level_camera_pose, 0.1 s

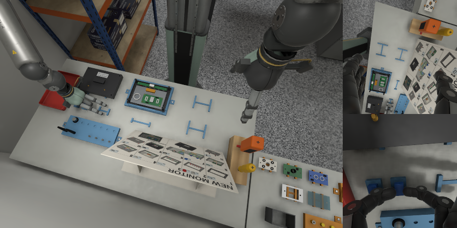R -449 775 335, 1 100 0, 97 -1 -26, 10, tips 0 -15 129, 23 104 128, 0 12 130, -23 103 128. L 190 417 217, 1 100 1, -8 1 -100, 126, tips 0 76 145, 23 -74 147, 0 -74 147, -23 -74 147. Base. Camera 789, -2 94 35, 100 2 0
R388694334501600500597499474010t500500500i500500500m500500500r500500500 L548604304501600501492501400126t500500500i500500500m500500500r500500500 B500500500

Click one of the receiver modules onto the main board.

R388691334501600500597499474000t500505498m500493497 L547604304
